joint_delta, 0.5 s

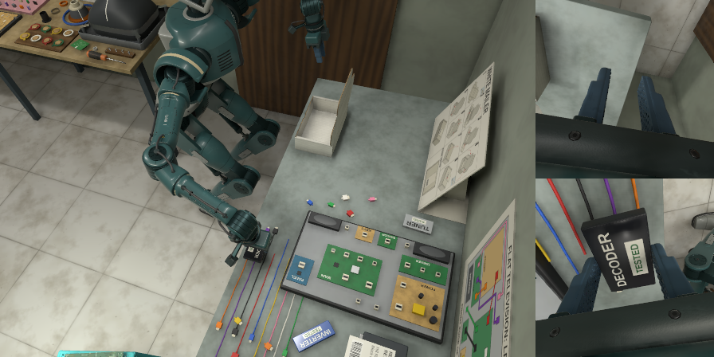R joints 78 77 -83 61 101 -88 -107, 417 -586 772, 0 21 -98, -100 -1 0, 54. L joints 100 57 -92 127 86 -87 69, 398 200 857, 21 -1 -98, 2 100 0, 30. Torso joints 245. Base. Camera 705 -1056 1876, -25 52 -81, 94 33 -7

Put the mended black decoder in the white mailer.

R539515527530482450573494 L500501500501500500500500 B500500500
